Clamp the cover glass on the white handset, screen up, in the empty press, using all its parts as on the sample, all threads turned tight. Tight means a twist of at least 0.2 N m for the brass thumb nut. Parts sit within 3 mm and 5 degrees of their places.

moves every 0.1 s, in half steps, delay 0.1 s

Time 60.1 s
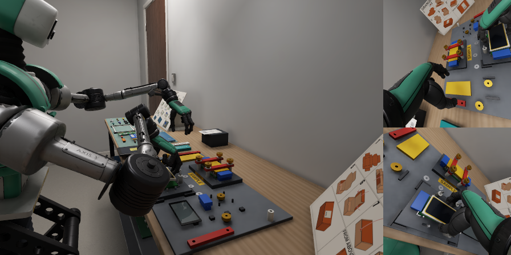C513 R476585436491599488594513532053t515513624i524581625m507581625r490541557l479540552e476554352 L489566500501600499419502559065t515493624i524413625m506413625r490460566l479461560e388532513

R500490500517488485500
R500514500514490487500e501504467
R500522500509494492500t502518497r500502499l500501500e499504475
R500514500
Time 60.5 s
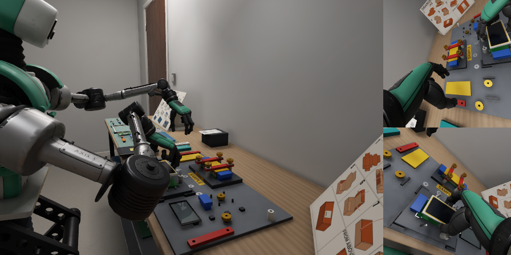C513 R477585437501600498592500540053t515513624i524581625m507581625r490542556l478541551e476555346 L489566500501600499419502559065t515493624i524413625m506413625r490460566l479461560e388532513

hold
hold
hold
R499500498
R499504498502498499500
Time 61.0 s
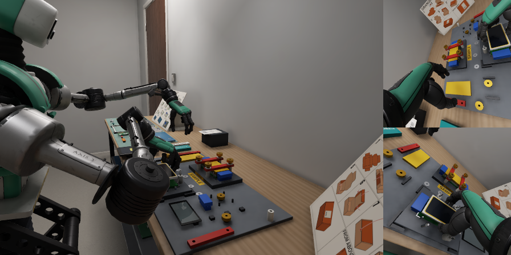C513 R477585437501600499592499540053t516513624i524581625m507581625r490543556l478542551e476555346 L489566500501600499419502559065t515493624i524413625m506413625r490460566l479461560e388532513

R500508500502498496500
R500510500
R498510501
R498510501
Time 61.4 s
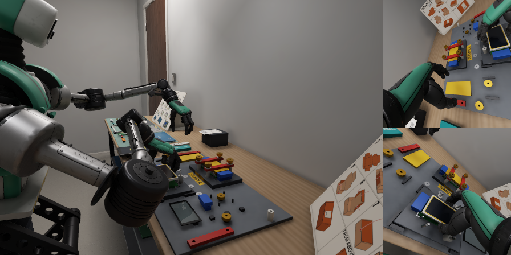C513 R477587437503600500591497541053t516513624i524581625m507581625r490543556l478542551e475556345 L489566500501600499419502559065t515493624i524413625m506413625r490460566l479461560e388532513

R498510501
R498510501
R498508501
R498508501
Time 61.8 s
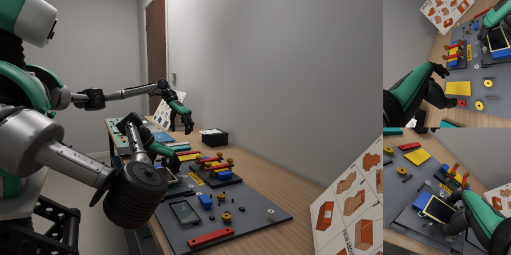C513 R477590437503600500591498541053t516513624i524581625m507581625r490543556l478542551e475557345 L489566500501600499419502559065t515493624i524413625m506413625r490460566l479461560e388532513

R500508500t500509499i500495499m500495499
R500506500t501500500i500499500m500499500
R500504500t500499500i500501500m500501500
Rt500499500i500502500m500502500
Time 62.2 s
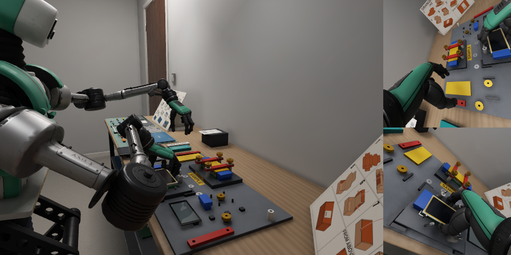C513 R477591437503600500591498541055t516511624i524581625m507581625r490543556l478542551e475557345 L489566500501600499419502559065t515493624i524413625m506413625r490460566l479461560e388532513

Rt500499500i500503500m500503500
Rt500498500i500503500m500503500
Rt500497500
R500494500r500499502l500499501
R500484500t500499500r500498504l501498503
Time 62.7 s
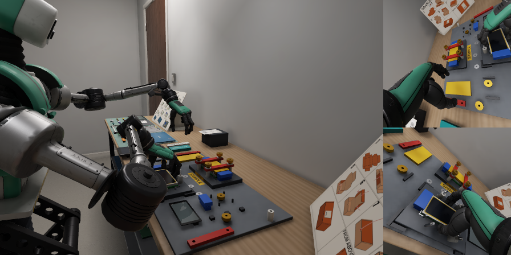C513 R477591437503600500591498541062t516508624i524585625m507585625r490543556l478542551e475557345 L489566500501600499419502559065t515493624i524413625m506413625r490460566l479461560e388532513

R499482498r500497505l501498506
Rr500499506l500500504
Rl500500502
R500498500r500501503l500500502
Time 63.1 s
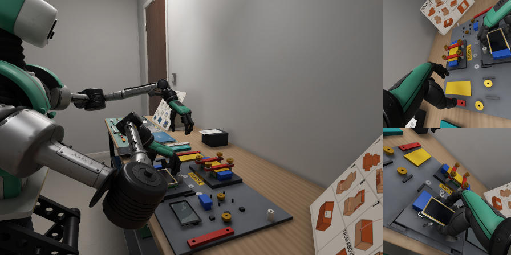C513 R476589437503600500591497541062t516508624i524585625m507585625r490541563l478540556e475557345 L489566500502600499419502559065t515493624i524413625m506413625r490460566l479461560e388532513

Rr500500502
Ri500501500m499499500
Rt500496501i498506501m499490498
Rt500488501i495513501m498467479r500500501
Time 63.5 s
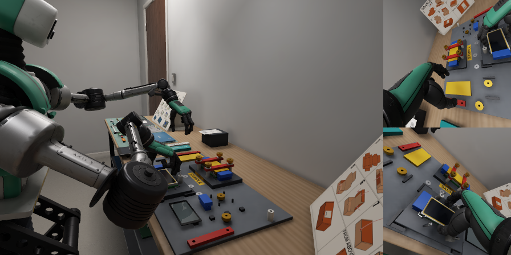C513 R477589437503600500591497541063t515507624i523587626m506582625r490541565l478540558e475556345 L489566500501600499419502559065t515493624i524413625m506413625r490460566l479461560e388532513

Rt499483499i494514499m499462461l501500501
Rt500485498i494513497m501473456
Rt500491498m501490471
Rl500499501
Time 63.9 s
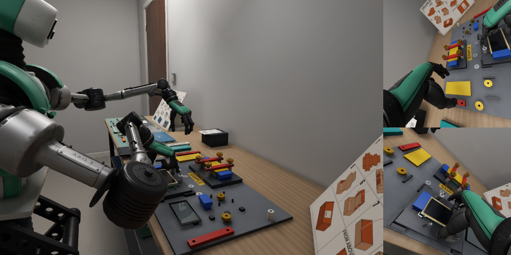C513 R477589437503600500591497541070t515489623i516604624m506544579r490541566l479540559e475556345 L489566500501600499419502559065t515493624i524413625m506413625r490460566l479461560e388532513

Rm500500496
R500500500
hold
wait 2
R502466492t500504501i499489502
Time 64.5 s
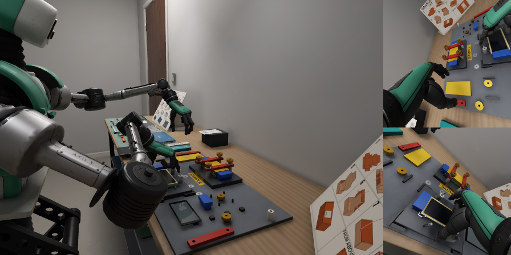C513 R477589437503600500591497541072t515488623i516605624m506544575r490541566l478539560e475556345 L489566500501600499419502559065t515493624i524413625m506413625r490460566l479461560e388532513

R508434482t500510501i499484502e515474494
R521434453497502499500t500512501i500484501e519468468
R534454427496504500500t500513500i500488500e512474437
R541482409495504499500t500512500i500489500e500482412
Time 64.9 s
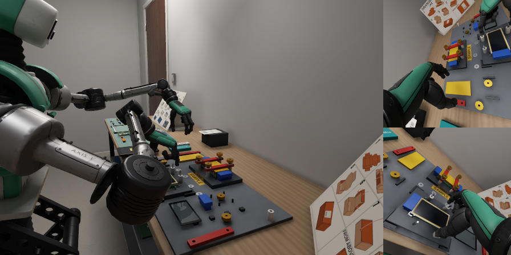C513 R481577428503600498592498539050t515501624i515587625m506544575r490541566l478539560e478551338 L489566500501600499419502559065t515493624i524413625m506413625r490460566l479461560e388532513

R541502409495502499500t500512500i500489500e490484404
R530512429496502500500t500513500i500495500e488488424
R521510453t500501500
R519508461497502499500t500504500i500494500m500500499l500500499
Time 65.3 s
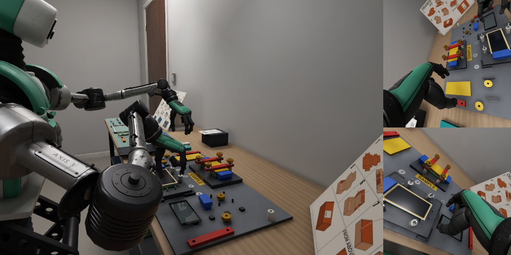C513 R488578412503600496592499538032t515514624i515578625m506544575r490541566l478539560e475549322 L489566499502600499419502559065t515493624i524413625m506413625r490460566l479461560e388532513

R520508456t500499500i500498500l501500500
R522512450497502499500t500504500
R522516450i500498500
R521522453497502499500t500509499i500491499m500500498r500500498l500500498
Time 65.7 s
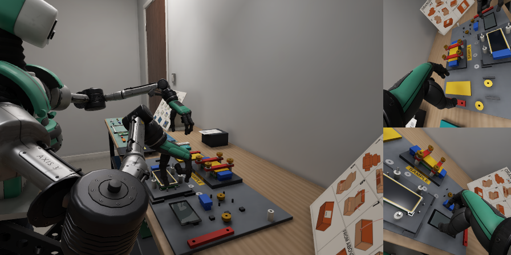C513 R492581402504600494593499537029t515515624i515575625m506544574r490541566l479539560e472546311 L489566500502600499419502559065t515493624i524413625m506413625r490460566l479461560e388532513

R520524456t500501500i500499500m500500501r500499500l499500500
R517532465497502499500t499500500i500503500l500500501
R511540475t500498500l500500501
R507540484r500500501
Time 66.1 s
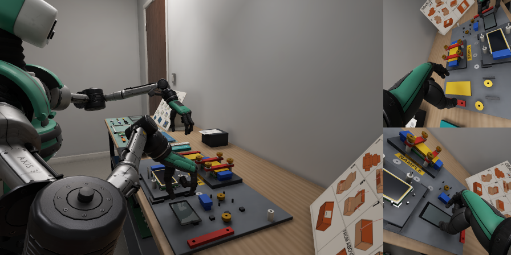C513 R496588395504600493593499536027t515518624i515575625m506544574r490540566l479539560e468545303 L489566500502600499419502559065t515493624i524413625m506413625r490460566l479461560e388532513

R504532491498502501500
R502516496
R500506500
hold
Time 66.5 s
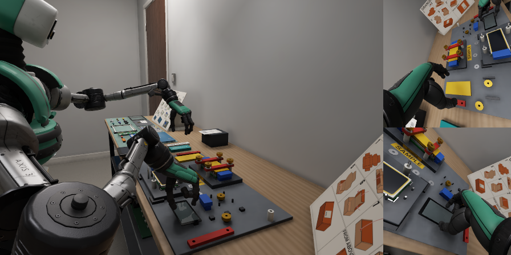C513 R496592393503600492594500535027t515518624i515576625m506544575r490540566l478539560e467546302 L489566500501600499419502559065t515493624i524413625m506413625r490460566l479461560e388532513

hold
R500508500501498497500
R500516500
R500520500
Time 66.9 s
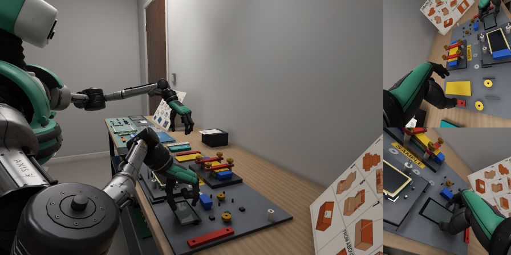C513 R496594394505600492593499536027t515518624i515576625m506544575r490540566l478539560e466546302 L489566500502600499419502559065t515493624i524413625m506413625r490460566l479461560e388532513

R500516500
hold
R499506498e502494499
Rt500500501i499501500
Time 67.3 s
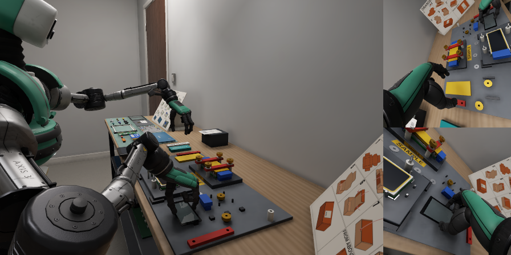C513 R496596394505600492593498536027t515518624i515576625m506544575r490540566l478539560e466547302 L489566500502600499419502559065t515493624i524413625m506413625r490460566l479461560e388532513

hold
Rt500502500i499498500
Rt500505500i500495500
hold
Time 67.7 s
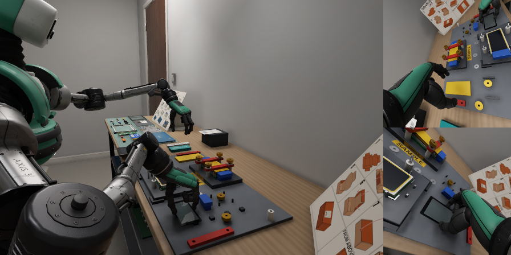C513 R496596394505600492593498536026t514518624i515575625m506544575r490540566l478539560e466546302 L489566500502600499419502559065t515493624i524413625m506413625r490460566l479461560e388532513

Ri500495500
Rt500505500i500495500
Ri500499500
Rt501503499i501497499
Rt501509498i501491498m500500498r500501498l501500499
R502506499t502514497i502486497m500500497r500500497l501500497
Rt502516497i502484497r500500497
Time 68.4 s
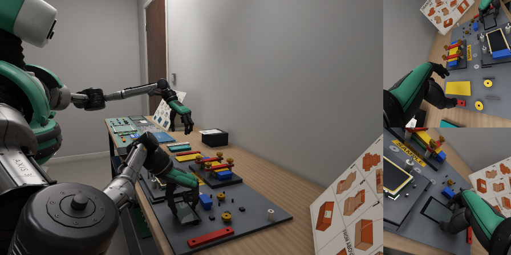C513 R496596394505600492593498536025t515519624i515574625m506544573r490540565l479539558e466546302 L489566500502600499419502559065t515493624i524413625m506413625r490460566l479461560e388532513

Rm500500497r500500497l501500497
Rm500500497r500500497l501500497
Rm500500497r500500497
Rm500500497r500500497l500500498
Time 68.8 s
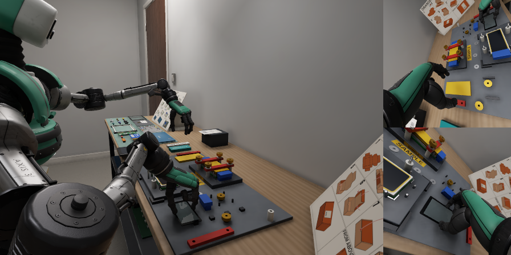C513 R496595394505600492593498536025t515519624i515573625m506544569r490540561l480539555e466546302 L489566500502600499419502559065t515493624i524413625m506413625r490460566l479461560e388532513

R499504498
R499500498m501500497r500501497l500501498
R500498500
R500494500t501516497m500500497
R500486500r499501499l500501499
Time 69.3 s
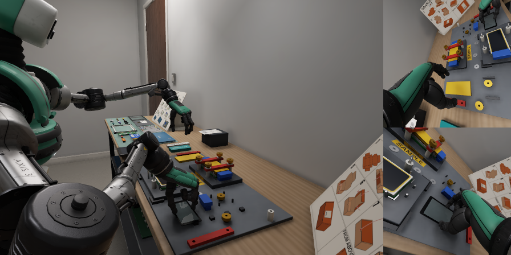C513 R496595394504600492593499536025t515519624i516573625m507544565r491541557l479540552e466546302 L489566500501600499419502559065t515493624i524413625m506413625r490460566l479461560e388532513

R496470505
R491456517m500501498r499501499
R480454542503498501500
R470460568506498503500r500501499l500501499
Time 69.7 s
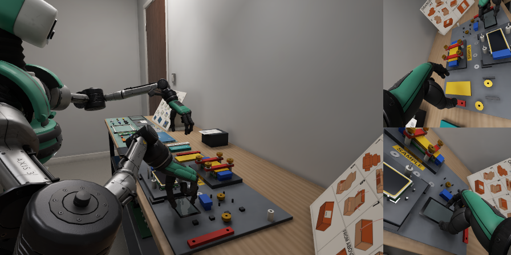C513 R495588396505600492593498536025t515519624i516573625m506544563r490542557l479541552e469546306 L489566500502600499419502559065t515493624i524413625m506413625r490460566l479461560e388532513

R462470582507496505500
R463476587506496503500e530522587
R461480588506496503500e525516590
R460482586506496503500e519516591
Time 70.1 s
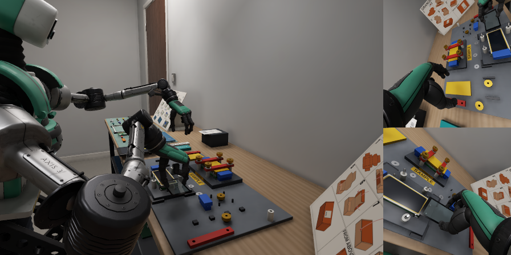C513 R488583414502600497592499538025t515519624i516573625m506545562r490542556l478542551e475551324 L489566500501600499419502559065t515493624i524413625m506413625r490460566l479461560e388532513

R460484586506496503500e511514591
R462492585506496503500e507514587
R470510568506498503500e498514564
R480530544
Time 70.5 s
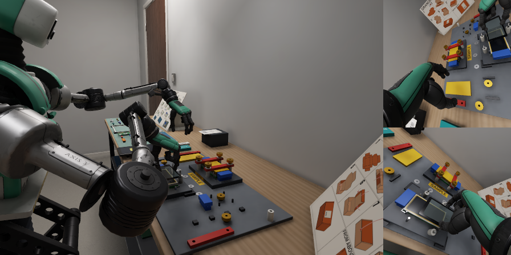C513 R479580432500600502591499541025t515519624i516573625m506545562r490542556l478542551e476554341 L489566500501600499419502559065t515493624i524413625m506413625r490460566l479461560e388532513

R489524520
R496510505
hold
hold
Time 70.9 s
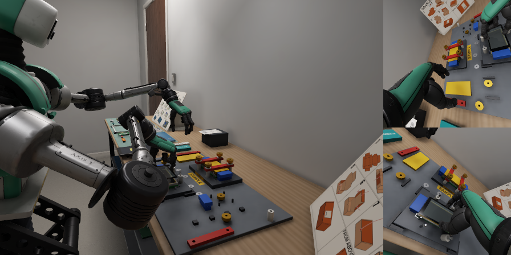C513 R477584436499600503591500541025t515519624i516573625m506545562r490542556l478542551e476556343 L489566500502600499419502559065t515493624i524413625m506413625r490460566l479461560e388532513

hold
R502502499504498502500
R502506496505498504500
R501508495505500504500
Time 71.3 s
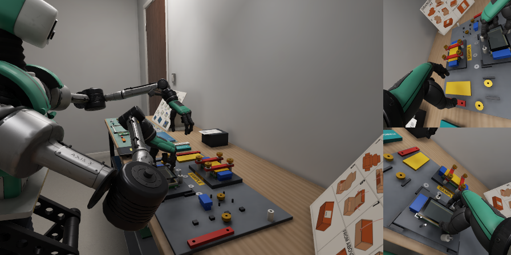C513 R478585436498600505591500542025t515519624i516573625m506545562r490542556l478542551e475556341 L489566500502600499419502559065t515493624i524413625m506413625r490460566l479461560e388532513

R499508498
R498508501
R499508503
R499506503
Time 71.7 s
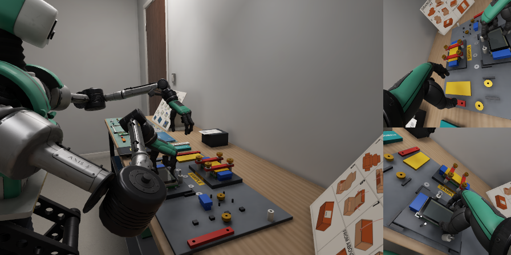C513 R478587436497600506591501541025t515519624i516573625m506545562r490542556l478542551e475557340 L489566500501600499419502559065t515493624i524413625m506413625r490460566l479461560e388532513

R498506501
R500506500
hold
hold
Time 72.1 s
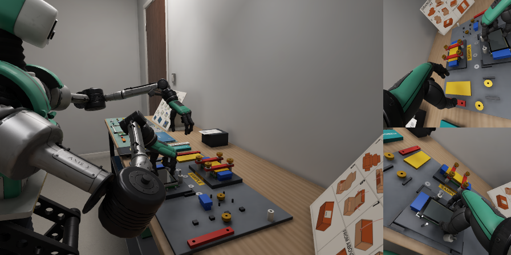C513 R478588436497600506591501541025t515519624i516573625m506545562r490542556l478542551e474557340 L489566500501600499419502559065t515493624i524413625m506413625r490460566l479461560e388532513

R500500500
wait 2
Ri501485497r500501500
Rt501512498i501489498m500500503r500500501l500499501
Rt500505499i500497499m500498507r500499504l500499503
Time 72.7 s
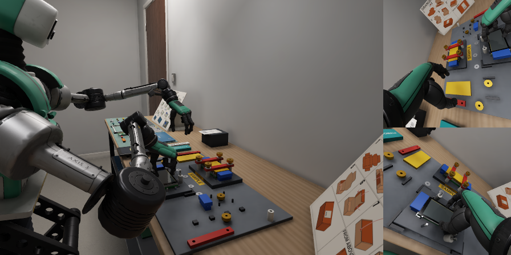C513 R478588436497600506591500541025t515519624i515573625m506545563r490543556l478542551e474557340 L489566500501600499419502559065t515493624i524413625m506413625r490460566l479461560e388532513

Rt500498500i500503500m500500508r500498508l501497506
Rt500497500i500504500m500500506r500499505l501499505
Ri500504500m500500506
Rr500500502l500500502
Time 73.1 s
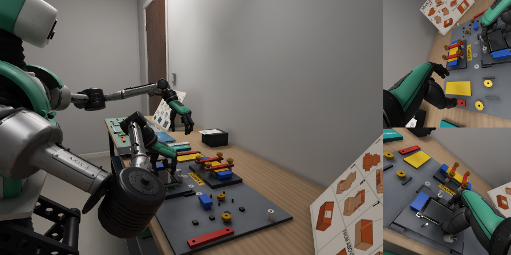C513 R478588436497600506591500541028t515517624i515576625m506544571r490541563l479539556e474557340 L489566500502600499419502559065t515493624i524413625m506413625r490460566l479461560e388532513

hold
R499496498t500503500i500498500r500499503l500499503 L502502499500502500500
R505472493499498498500t500506500i500492500 L514526496500522500500
R515444486499494498500i500490500 L529556494500546500500
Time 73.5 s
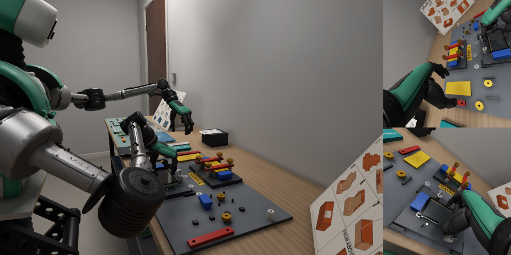C513 R478586435497600505591500542026t515519624i515575625m506543574r490540566l478539560e475557340 L490568500501600499423502563065t515493624i524413625m506413625r490460566l479461560e390533512

R537440469500484500500t500504500i500495500 L535580493500564500500
R560452449499472498500t500504500i500496500e511458424 L534590494500568500500
R575468435499466498500 L522588494499548498500
R578478431499464498500t500501500i499500500 L510578497501520497500
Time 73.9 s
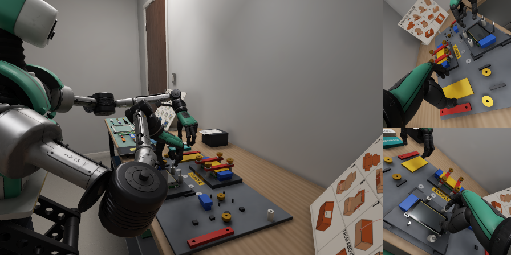C513 R487577428498600504584500554018t515523624i515569625m506543574r490540566l478539560e477549327 L496584498501600498453502588065t515493624i524413625m506413625r490460566l479461560e408538502

R576482432499464498500t500504499i500495499m500500499l501501499 L501550502502504499500
R577482434498464497500t500501500i500499500m500501500l501500500 L499520503
R579484433498464497500t500503500i501497500m500500499
R581486432499462498500t500507499i501493499m500500498r500501498l500500498
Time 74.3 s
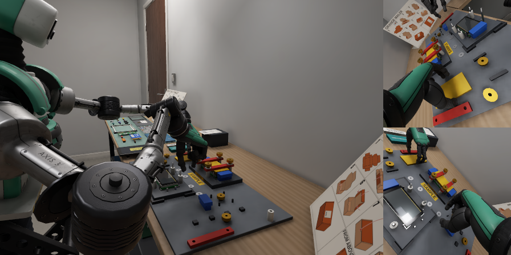C513 R504573413498600502567500574014t515526624i515566625m506544574r490540566l479539560e473542310 L496592498501600498457502590065t515493624i524413625m506413625r490460566l479461560e409540500

R581486432499462498500t499500500i499501500m500500501r500501500l500501500 L500498500
R579484433498464497500m500500501r500500501l500500501
R579484433498464497500l500500501
R579484433498464497500
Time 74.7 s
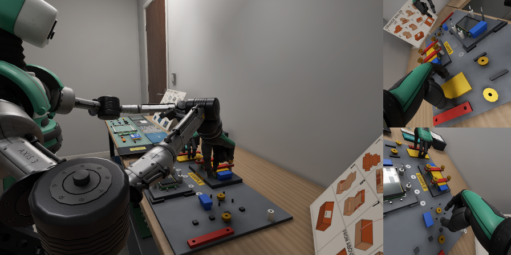C513 R521570399499600501545500589013t515527624i515566625m506544574r490540566l479539560e471538304 L496592498501600498457502590065t515493624i524413625m506413625r490460566l479461560e409540500

R581484432498464497500
R579484433498464497500
R571488440498466497500e521484527
R560488451498472497500e520484530
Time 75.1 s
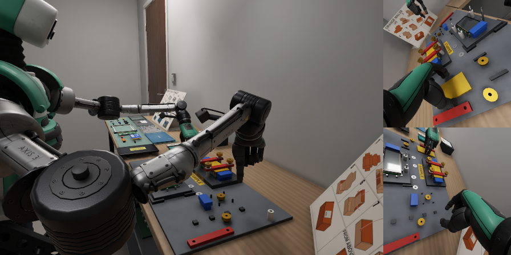C513 R537567385500600500520500598014t515526624i515567625m506544574r490540566l479539560e474536308 L496592498501600498457502590065t515493624i524413625m506413625r490460566l479461560e409540500

R536492470498484497500
R512498488499494498500
hold
hold
